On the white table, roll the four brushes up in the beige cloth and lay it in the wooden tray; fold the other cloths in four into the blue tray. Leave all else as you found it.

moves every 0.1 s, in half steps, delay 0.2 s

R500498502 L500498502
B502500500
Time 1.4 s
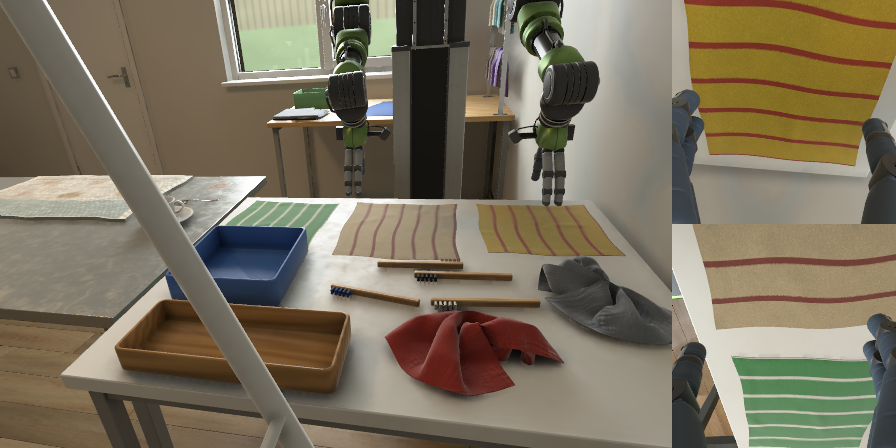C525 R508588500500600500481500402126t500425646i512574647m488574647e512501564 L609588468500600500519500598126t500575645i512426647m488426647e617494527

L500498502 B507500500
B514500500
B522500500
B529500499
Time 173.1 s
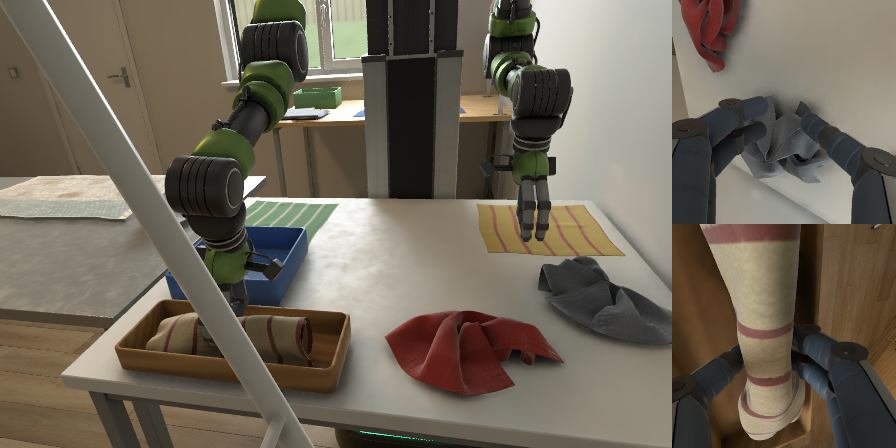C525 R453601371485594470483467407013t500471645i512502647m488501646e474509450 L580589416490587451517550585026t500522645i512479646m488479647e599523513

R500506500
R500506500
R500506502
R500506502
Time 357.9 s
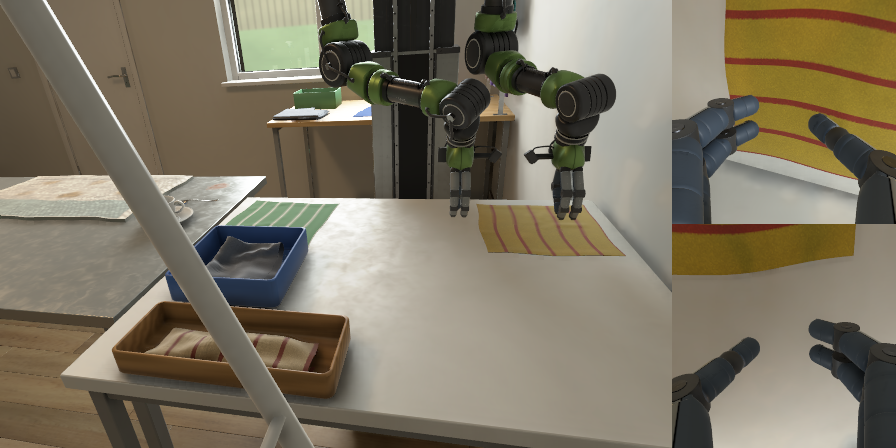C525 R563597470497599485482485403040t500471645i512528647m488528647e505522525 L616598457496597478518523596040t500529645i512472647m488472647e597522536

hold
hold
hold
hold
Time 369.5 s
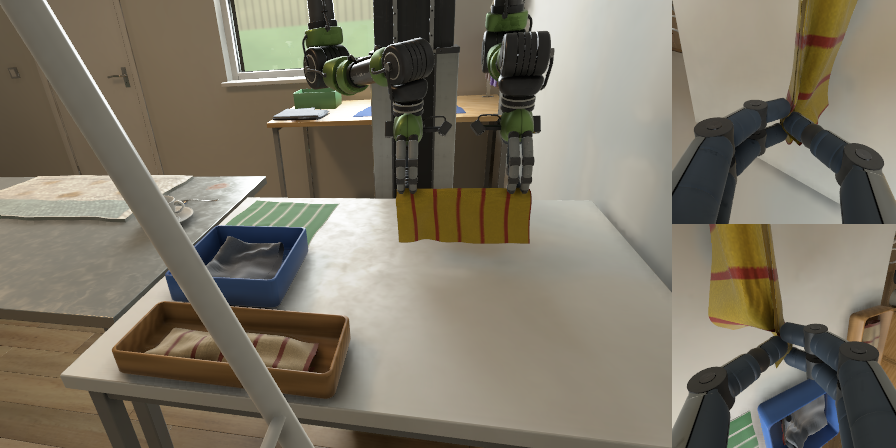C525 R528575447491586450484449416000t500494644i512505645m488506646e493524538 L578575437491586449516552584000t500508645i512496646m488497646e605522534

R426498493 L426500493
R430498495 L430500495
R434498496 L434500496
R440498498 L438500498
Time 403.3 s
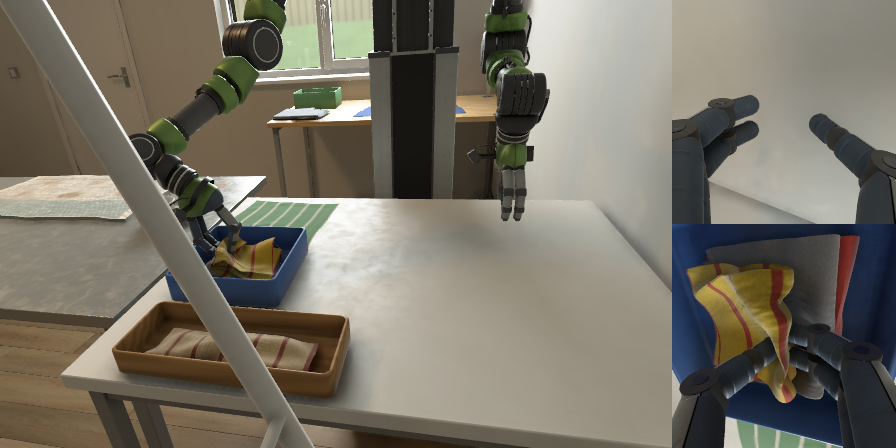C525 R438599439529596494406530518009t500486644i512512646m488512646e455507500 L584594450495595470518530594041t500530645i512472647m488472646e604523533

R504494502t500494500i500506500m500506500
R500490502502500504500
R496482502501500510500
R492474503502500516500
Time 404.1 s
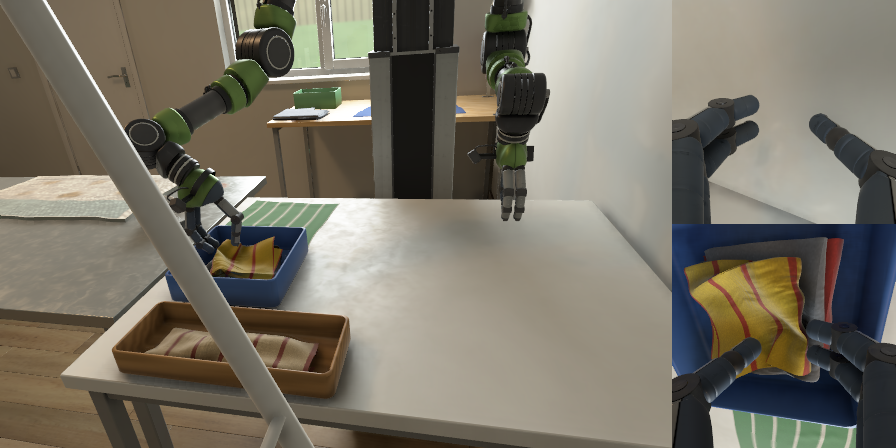C525 R436594440518598496403518519036t500473645i512526647m488526646e462512506 L584594450495595470518530594041t500530645i512472647m488472646e604523533

R499462508504500522500
R501464508504500518500
R501470508502500516500
R501480506
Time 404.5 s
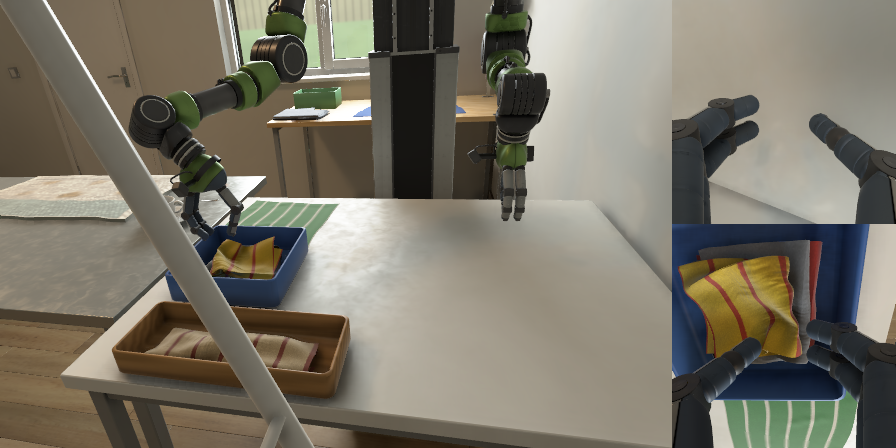C525 R435587441505600498402505519036t500473645i512526647m488526646e469516511 L584594450495595470518530594041t500530645i512472647m488472646e604523533

hold
hold
hold
R507504507502500500500t500499500i500501500m500501500
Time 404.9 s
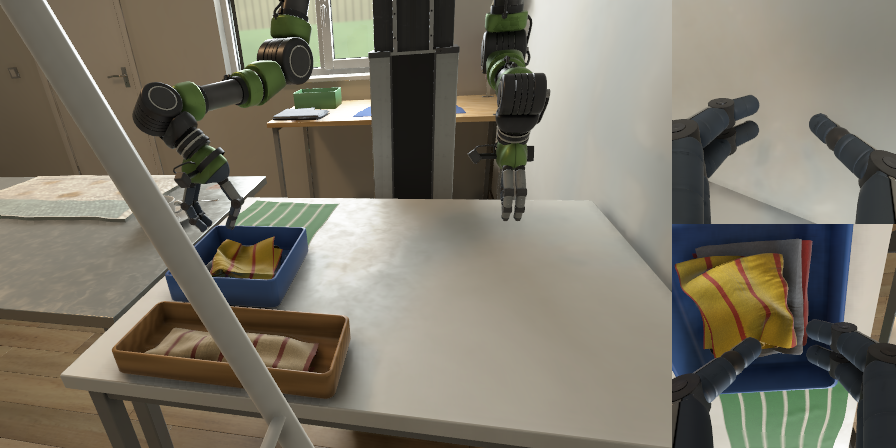C525 R435585441500600499402500519036t500473645i512526647m488526646e471517512 L584594450495595470518530594041t500530645i512472647m488472646e604523533

R517512514
R526520519
R530526521
R528530521
R526536521
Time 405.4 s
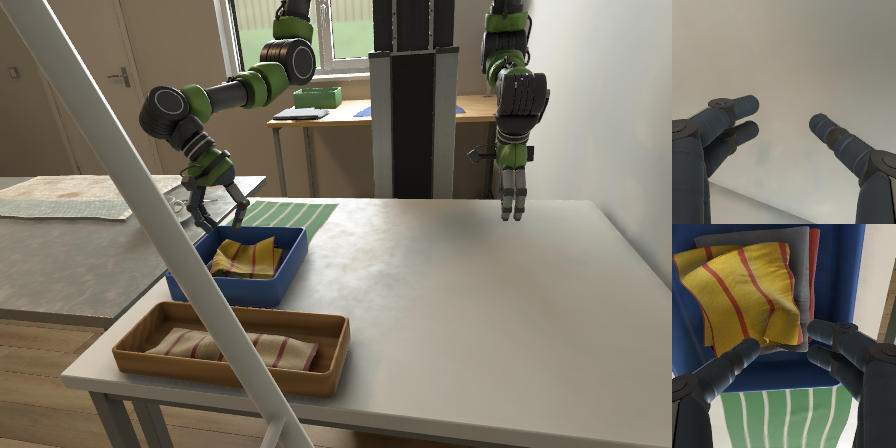C525 R438588443500600500402500519038t500472645i512527647m488527646e473518515 L584594450495595470518530594041t500530645i512472647m488472646e604523533

R523540516
R519544512
R513544509
R509544507
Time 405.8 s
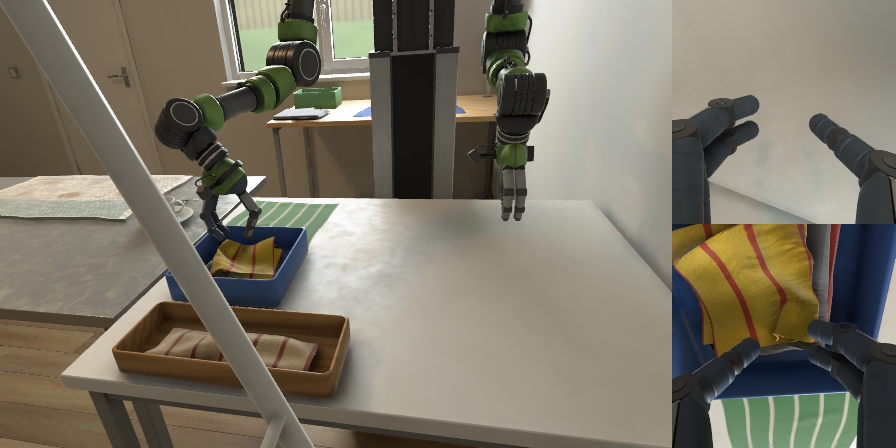C525 R442595446500600500402500519038t500472645i512527647m488527646e475519517 L584594450495595470518530594041t500530645i512472647m488472646e604523533

R506538505
R504532502
R502520502
hold
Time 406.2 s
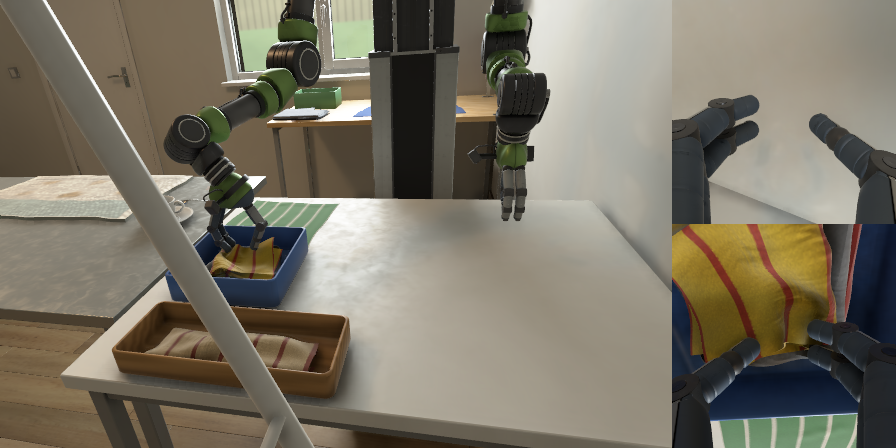C525 R443602447500600500402500519038t500472645i512527647m488527646e475519516 L584594450495595470518530594041t500530645i512472647m488472646e604523533

R502502502
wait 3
Rt500500501
R502500502
R502502502
Rt500501500
R500502502
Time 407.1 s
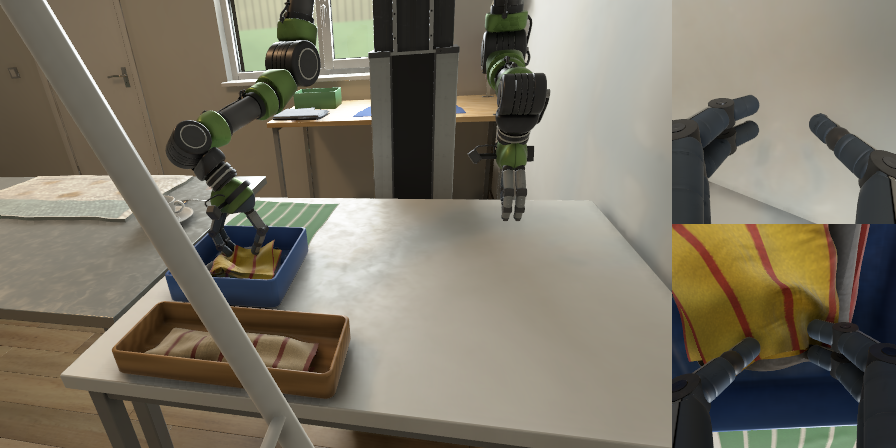C525 R444603447500600500402500519038t500472646i512527647m488527646e475519516 L584594450495595470518530594041t500530645i512472647m488472646e604523533

R500502502
hold
hold
R502502502
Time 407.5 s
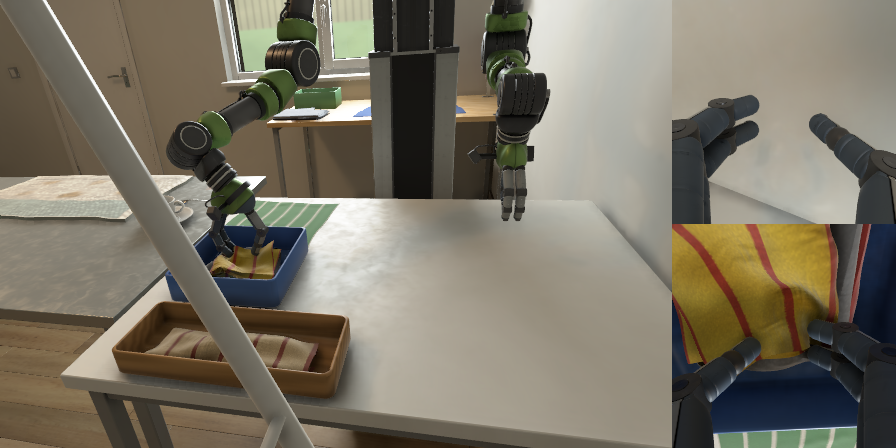C525 R444604447500600500402500519037t500472646i512527647m488527646e474519516 L584594450495595470518530594041t500530645i512472647m488472646e604523533

hold
hold
hold
R502502500t500495499i500504500m500504500
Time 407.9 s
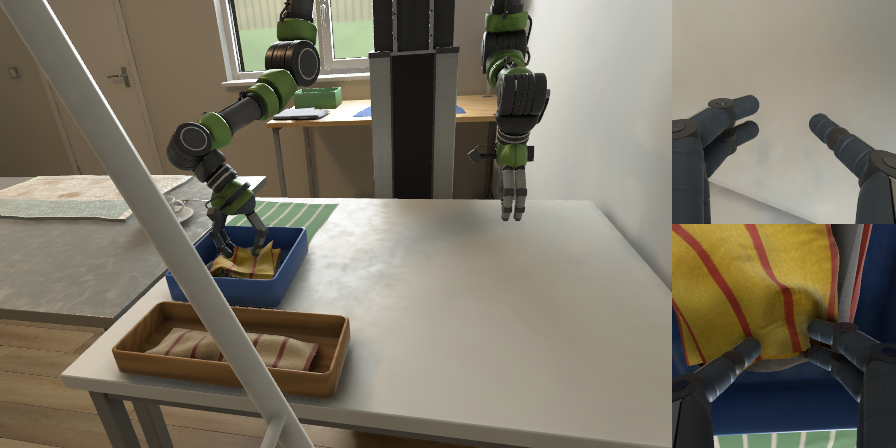C525 R444604447500600500402500519037t500472646i512527647m488527646e474519516 L584594450495595470518530594041t500530645i512472647m488472646e604523533

Rt500485499i500512500m500513500
R506502501t500483499
R506500501t500486499i500509500m500511500
R508500501t500491499i500507500
R508502501t500494500
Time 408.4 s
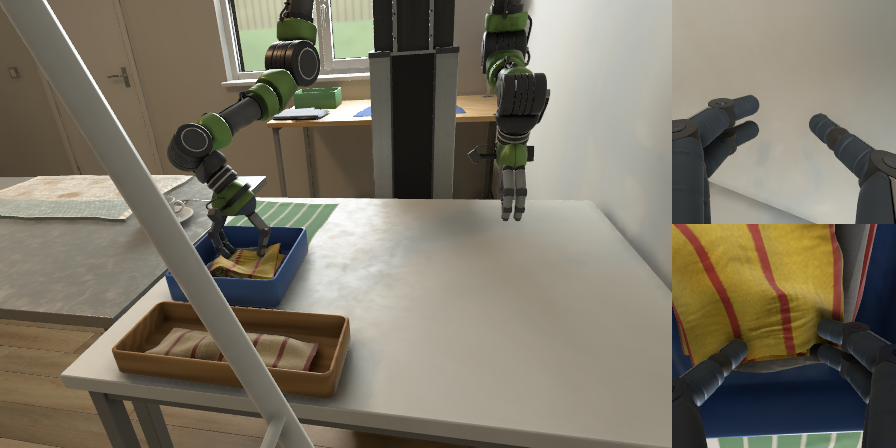C525 R444605447500600500402500519062t500458645i512537646m488538646e475519516 L584594450495595470518530594041t500530645i512472647m488472646e604523533

R508502501t500497501i500504500
R508502501t500503501i500499500m500498500
R508502501t500509500i500495500m500494500
R508502501t500513499i500491499m500490499
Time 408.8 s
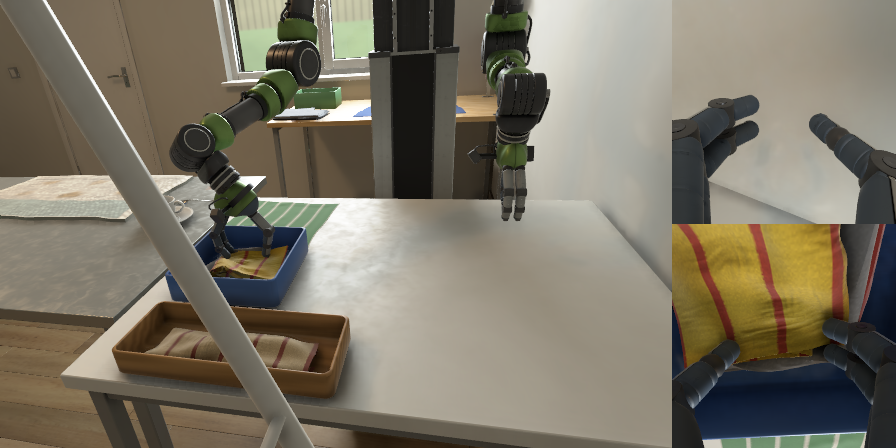C525 R445605447500600500402500519067t500456645i512539646m488540646e475519516 L584594450495595470518530594041t500530645i512472647m488472646e604523533

R508502499t500512499i500491499m500491499
Ri500493500m500493500
R504502500t500504500i500495500
Rm500497500
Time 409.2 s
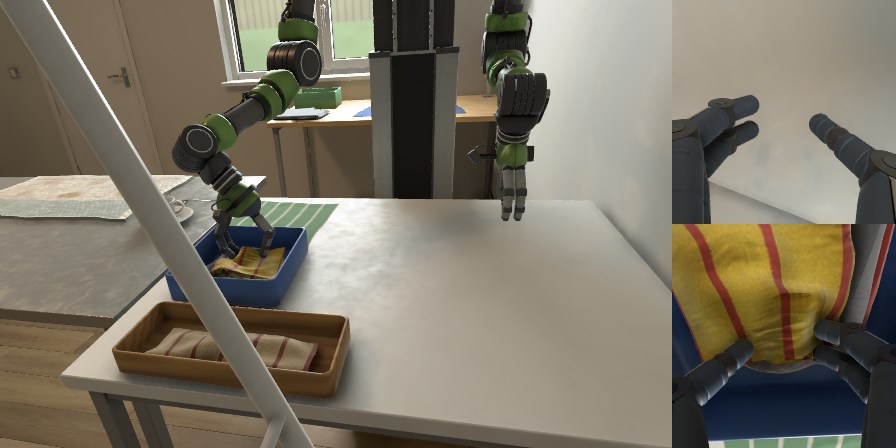C525 R447606446500600500402500519045t500468644i512530646m488531646e475519516 L584594450495595470518530594041t500530645i512472647m488472646e604523533

Rt500500501m500498500
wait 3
R502488502i500500501m500500501
R502476502t500499501
R502464502502498502500
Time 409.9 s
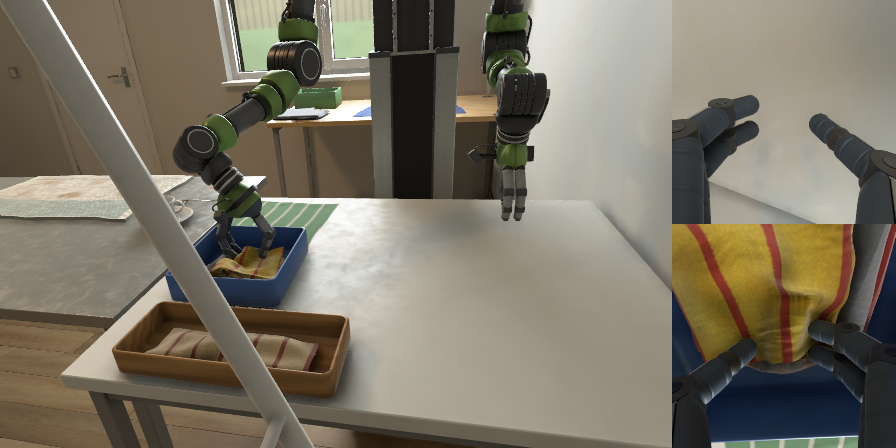C525 R447606446500600500402500519042t500469645i512527646m488528646e476519516 L584594450495595470518530594041t500530645i512472647m488472646e604523533

R500458500i500499500
R500454500t500501500m500499500
R500452502t500498500i500505500m500504500
R497452506500496500500t500491500i500512500m500511500
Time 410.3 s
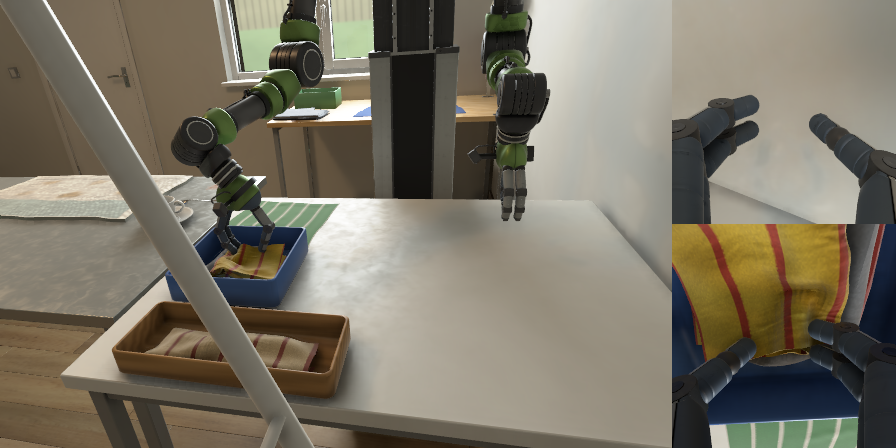C525 R447600446499600501402499518043t500468646i512527647m488528647e477520518 L584594450495595470518530594041t500530645i512472647m488472646e604523533

R493454511500494500500
R486456517500490500500
R482462522500490500500
R480468522500490500500
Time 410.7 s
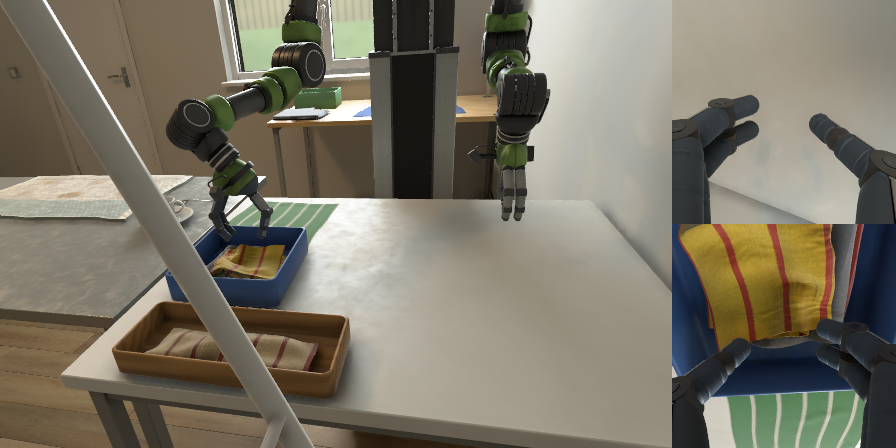C525 R446592447499600501401499516059t500461646i512537647m488537647e478520520 L584594450495595470518530594041t500530645i512472647m488472646e604523533

R482476522500492500500
R489484515
hold
hold
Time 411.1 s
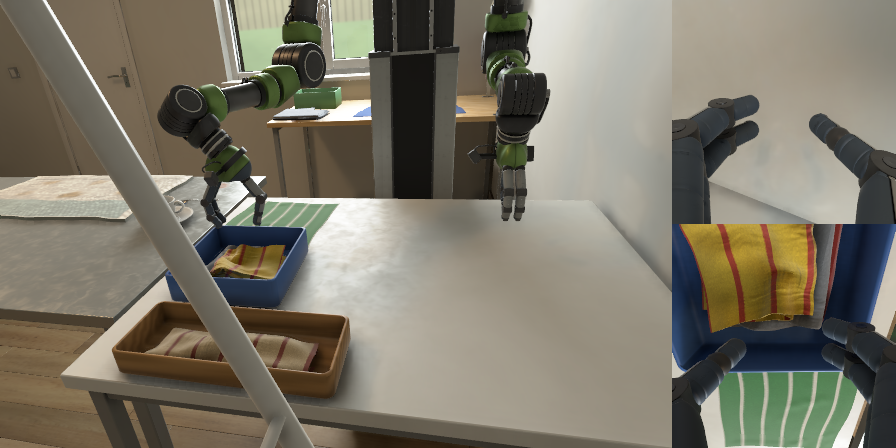C525 R443587451499600500401499510062t500460646i512539647m488539647e477521521 L584594450495595470518530594041t500530645i512472647m488472646e604523533

R500498502
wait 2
B500496500
B500484500
B500469500
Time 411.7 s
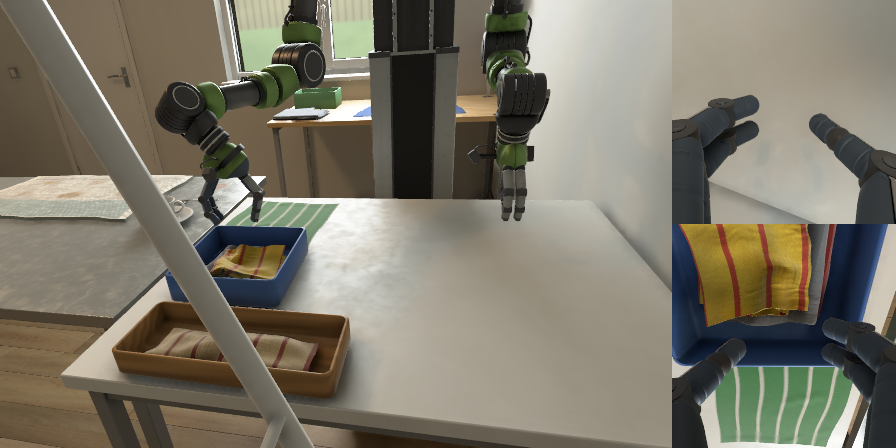C525 R442586451499600500400499510062t500460646i512539647m488539647e477521521 L584594450495595470518530594041t500530645i512472647m488472646e604523533

B500459499
B500457499
B500465499
B500480500
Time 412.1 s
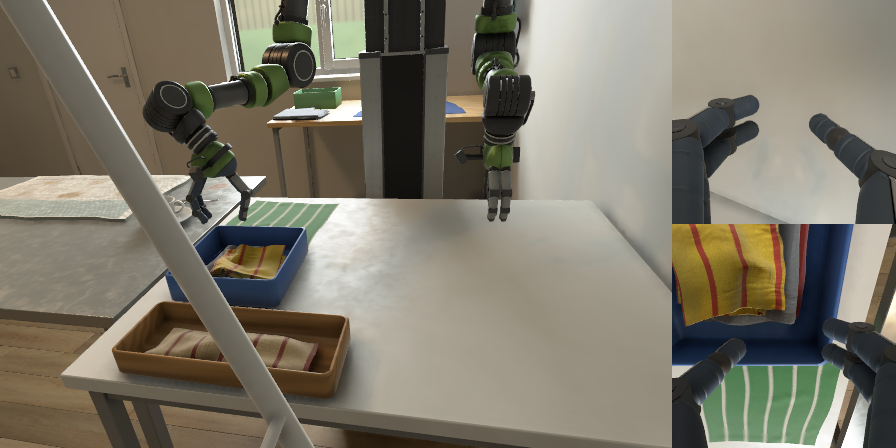C525 R430586454499600501401499510062t500460646i512539647m488539647e462521524 L572594452494595470518530594041t500530645i512472647m488472646e589523536

hold
hold
hold
hold
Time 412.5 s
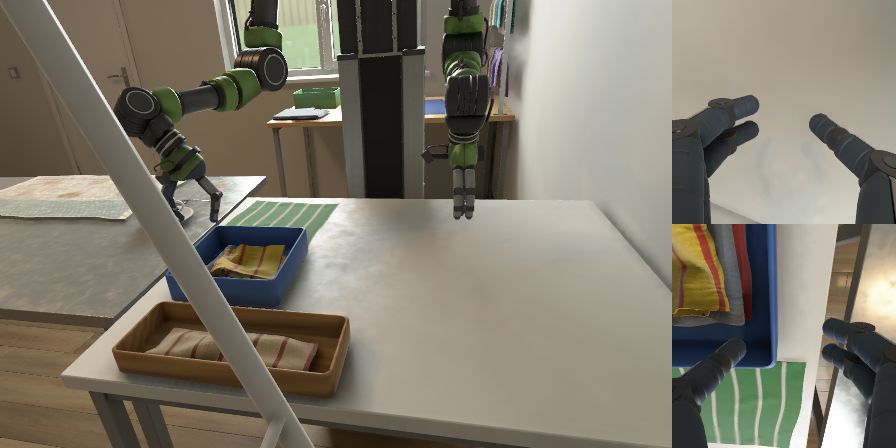C525 R421587456500600500401500510062t500460646i512539647m488539647e458521525 L563594454495595470518530593041t500530645i512472647m488472646e583523537

hold
hold
hold
hold
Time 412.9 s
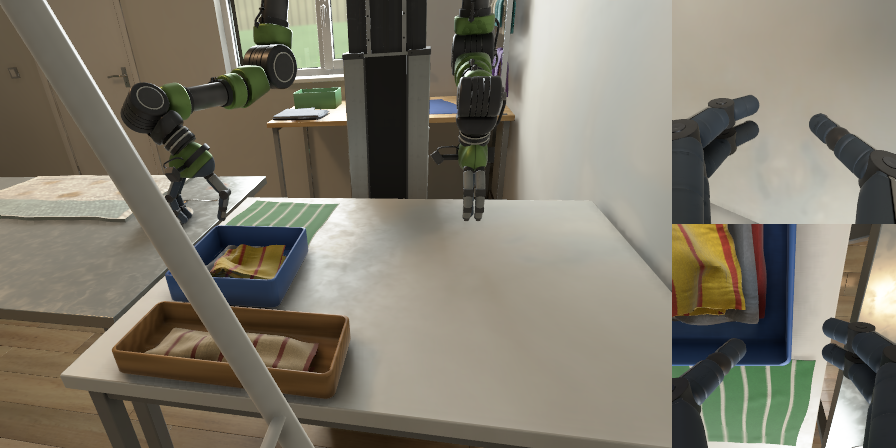C525 R423586455499600500400499510062t500460646i512539647m488539647e458521525 L565594454494595470518530594041t500530645i512472647m488472646e584523537

hold
hold
hold
hold
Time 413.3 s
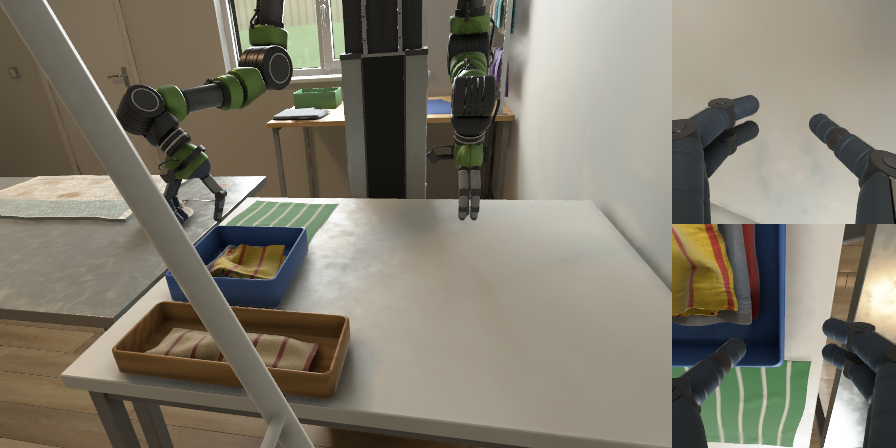C525 R422586455499600500401499510062t500460646i512539647m488539647e457521525 L564594454495595470518530594041t500530645i512472647m488472646e584523537

R499500510496496502500t500505500i500495500m500495500 L487498507t500495500i500504500m500504500
R501498516492490503500t500512500i500488500m500488500 L477498514t500494499i500505499m500504499
R504498524489486505500t500512500i500488500m500488500 L466500519t500498500i500503500m500503500
R505498529487482507500t500505500i500497500m500497500 L462500523502502500500t500495499i500505499m500504499
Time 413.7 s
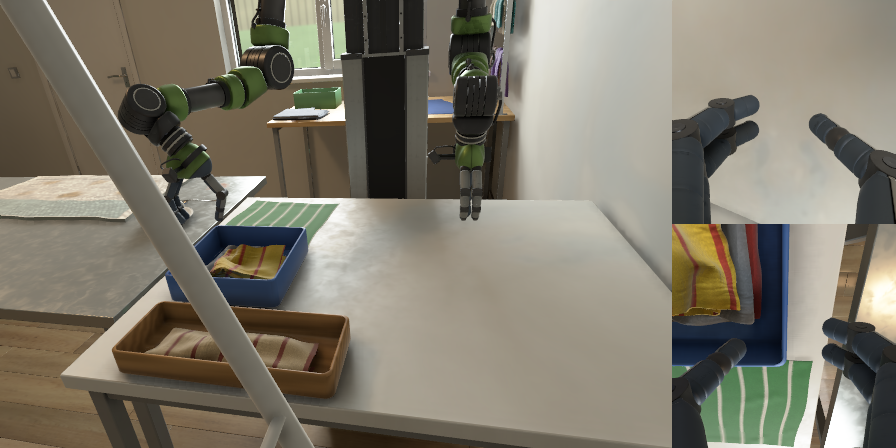C525 R422586456499600499400499509058t500462646i512537647m488537647e458521526 L563594454495595470518530594037t500527645i512474647m488474646e585523537

R507500533485480507500t500508498i500494499m500494499 L458500524t500487496i500510497m500510498
R505500537485478507500t500504500i500496500m500496500 L451500526t500498500i500502500m500501500
R504502539483478506500t500507498i500495499m500495499 L447500529t500504501i500497501m500497501
R504502541481476508500t500515495i500488497m500488497 L443500531502502500500
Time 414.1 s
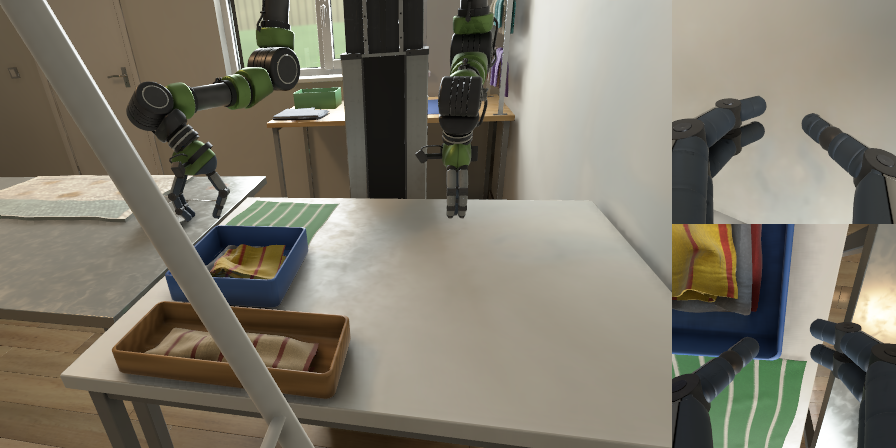C525 R423586460496600491400496498037t500473645i512528646m488527646e463523532 L556594458495596471519530594020t500518643i512481645m488481645e586522537

R504504543481474510500t500503499i500497499m500497499 L439500532t500504501
R504504545479472510500t500495502i500501501m500501501 L437502532502502500500t500502501
R506504547479472510500 L435502534
R505504549479470510500i500503501m500503501 L430502536502502500500
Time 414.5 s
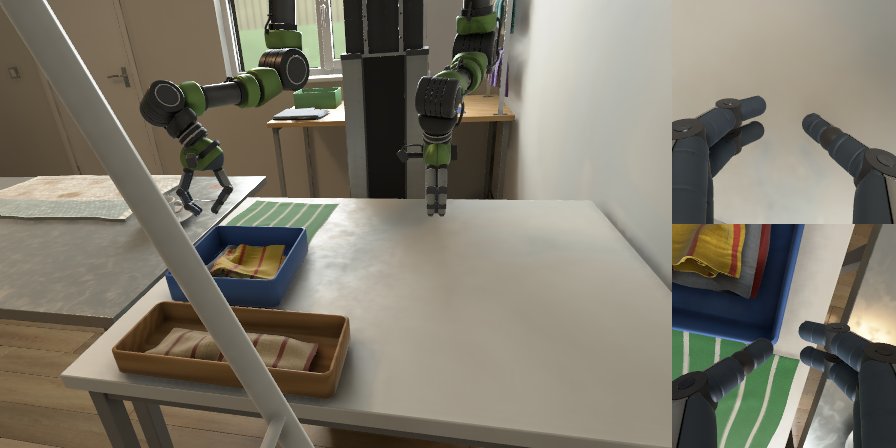C525 R423587467493598480402490485021t500482643i512520645m488520645e469524540 L546594463495596472520529594031t500524645i512477646m488476646e589523536

R505506551477470510500 L428502537504502500500
R503508551479468510500 L426502537
R505508551487466511500 L426502537504502500500
R505508551499464512500 L426502537
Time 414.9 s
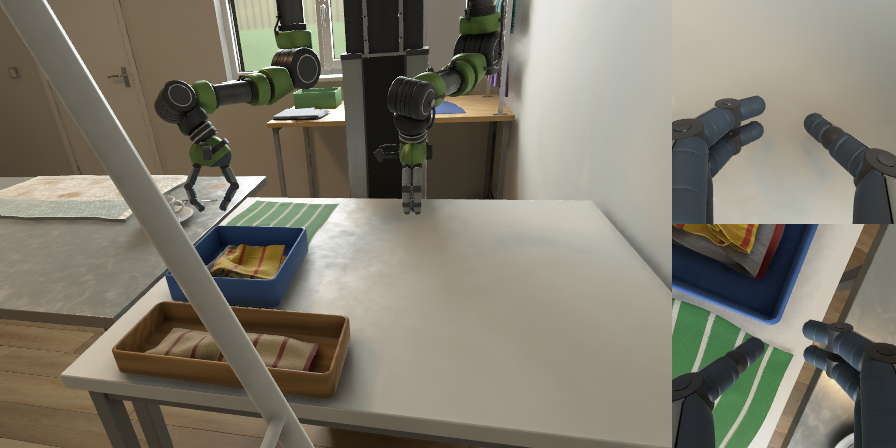C525 R424588475492594465407481470032t500475645i512524646m488524646e476524547 L534595469495596473521528594032t500525646i512477646m488476646e589523531

R507510549509462511500 L424504539506502501500
R505514549513462511500 L422504539508502499500
R505518549513460511500 L420504539510502499500
R505520551513460511500 L418506537510504499500
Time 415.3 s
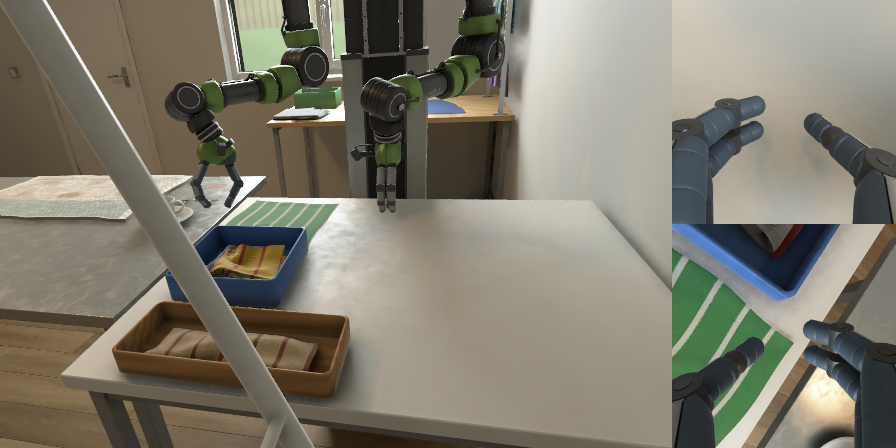C525 R425590483494593463417475451032t500475645i512524646m488524646e479523550 L521595475495597475522525594032t500525646i512477646m488476646e585524526

R505522549513462511500 L420508537510504499500
R505522549513462511500 L420508537510504499500
R506524547513464511500 L424510535510502499500
R506526547511464511500 L426510535510502499500
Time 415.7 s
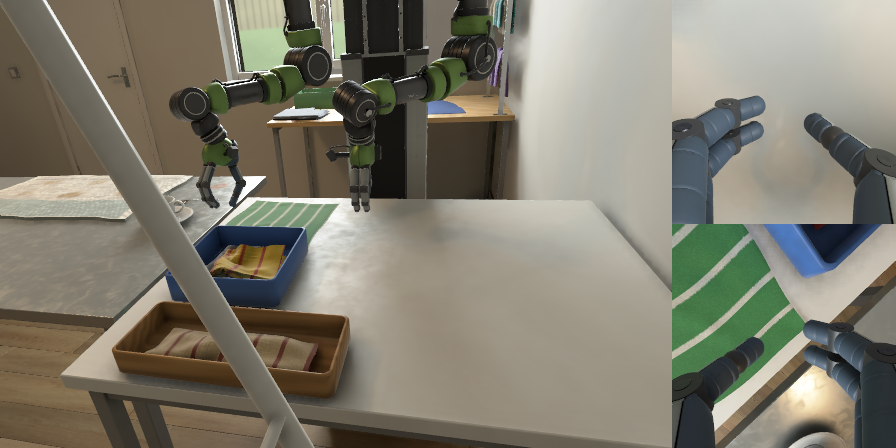C525 R425593491496595469432475431032t500475645i512524646m488524646e481523552 L507597481497598480524520595032t500525646i512477646m488476646e576524520

R506526545511464511500 L431514534510502499500
R506526543511466509500 L435514532508504499500
R506526539513470507500 L441516531508504499500
R505526535518474506500 L447516527508502499500
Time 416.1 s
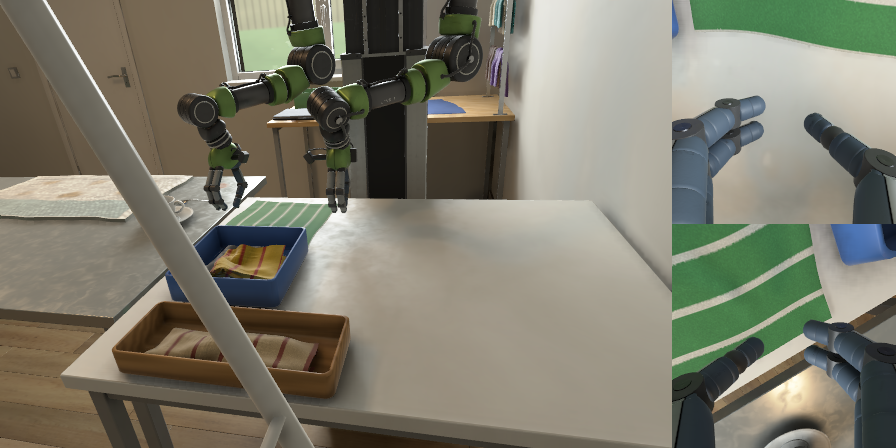C525 R426598499496597474451476416032t500475645i512524646m488524646e484523554 L494599487498599486525514596032t500525646i512477646m488476646e565522515

R503528530520478502500 L453518526510502499500
R503528528524484498500 L460520522510500499500
R504528526524486498500 L466526521512500499500
R504528524522488498500 L472530519512500499500
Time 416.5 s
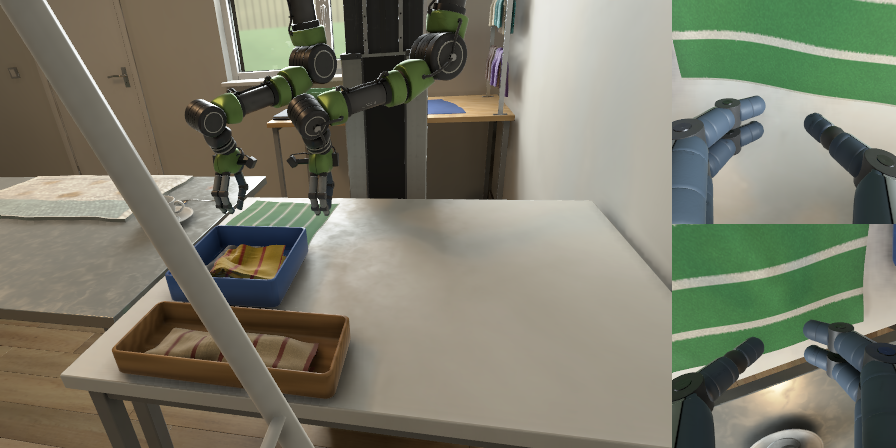C525 R427603505497599484465484408032t500475645i512524646m488524646e483523554 L485602492499600491527509596032t500525646i512477646m488476646e556520512

R504528522520490498500 L476534516512500499500
R502522518516492498500 L481530514510500499500
R503514512 L489520509
hold
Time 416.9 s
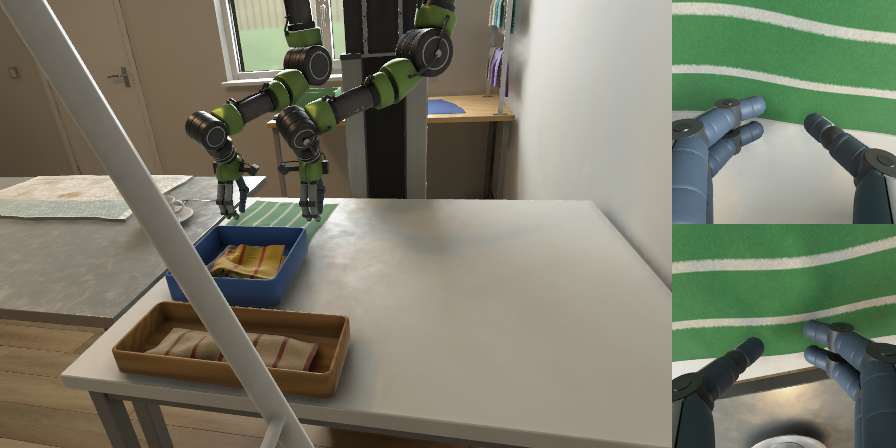C525 R427608509500600497471497404032t500475645i512524646m488524646e480523551 L480607495500600498527502596032t500525646i512477646m488476646e548517509

R502500502502498500500
R504498502 L502500502
hold
hold
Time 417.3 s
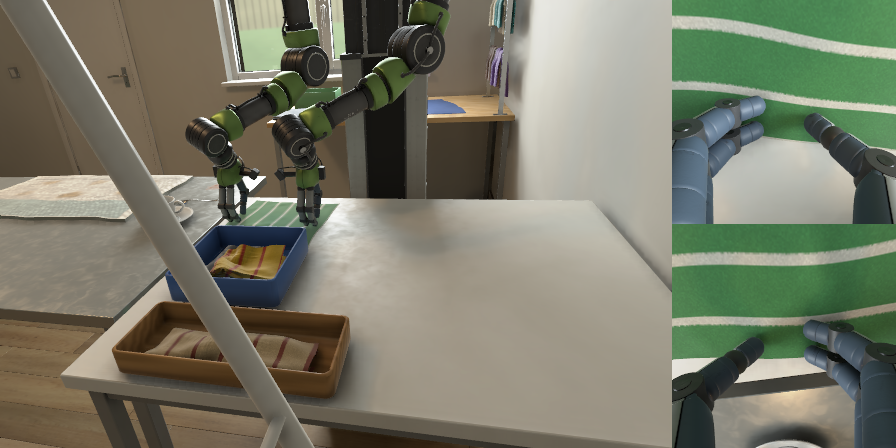C525 R427610510500600500473500404032t500475645i512524646m488524646e479523551 L479609496500600500527500596032t500525646i512477646m488476646e546516508

hold
R500500500
R502502502 L502502500
R502504502 L502504502
R502506502 L502506502
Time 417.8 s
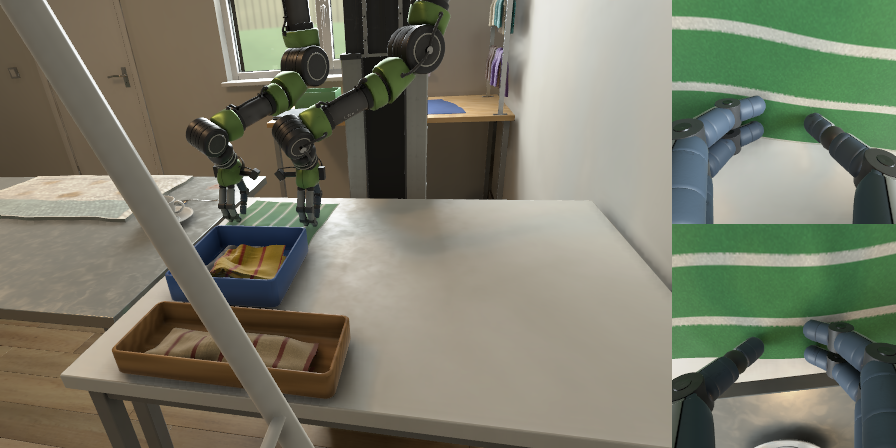C525 R427610510500600501473501404032t500475645i512524646m488524646e479523551 L478610496500600500527500596032t500525646i512477646m488476646e546516508

R502506500 L502508502
L504508500
L504510502
Ri500501501m500501501 L504508502m500500501
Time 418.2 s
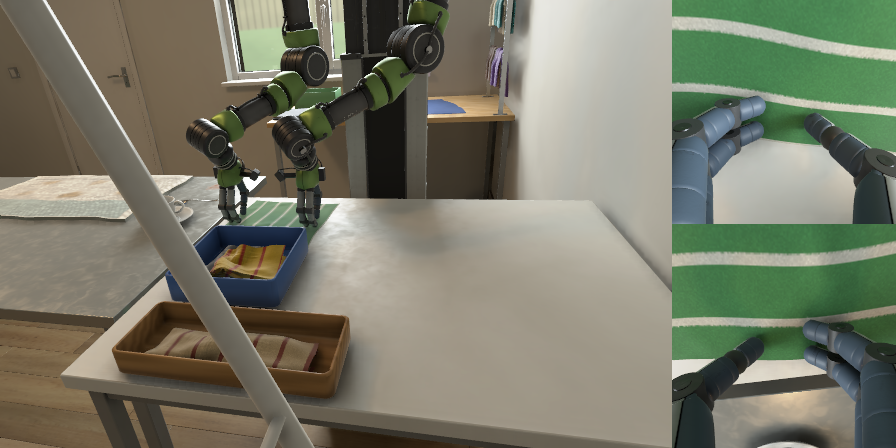C525 R427610510500600500473500404031t500475645i512523646m488523646e479523551 L478610496500600500527500596032t500525646i512477646m488476646e545516508

L504506502i500499501
R502506502
Rt500505500i500496501m500497501 L504504502t500495500i500504501m500504501
R502504502m500496501 Li500505500
Rt500505500i500496500 L504506502t500495500i500505500m500505500
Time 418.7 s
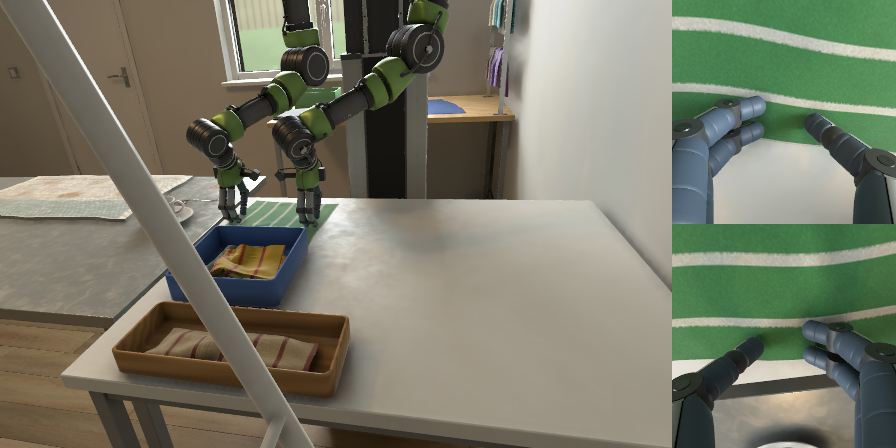C525 R427610510500600500473500404030t500475645i512523646m488523646e479523551 L478610496500600500527501596030t500524646i512477647m488477646e545516508

Rt500505500i500495500m500496500 Lt500495500i500505500m500505500
Rt500505500i500495500m500496500 Lt500495500i500505500m500505500
Rt500505500m500496500 L504504502t500495500i500505500m500504500
Rt500505500i500496500m500496500 Lt500495500i500505500m500504500
